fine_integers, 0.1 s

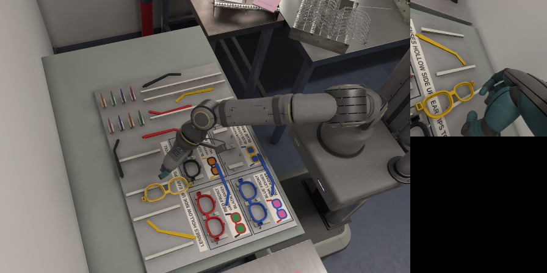R 586 -45 106, -1 -17 -98, 92 39 -8, 20, tips 13 17 90, 14 61 91, 5 36 62. Base. Camera 755 419 1088, -25 -46 -85, -93 35 9
58569,-4496,10588,16675,25522,-2352,1966,1345,1655,9020,1373,6140,9119,533,3623,6213,0,0,0

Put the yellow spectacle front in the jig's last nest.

59953,-3218,6938,19243,22725,-2616,1994,1355,1662,9014,1359,6144,9113,535,3625,6158,12,-6,0
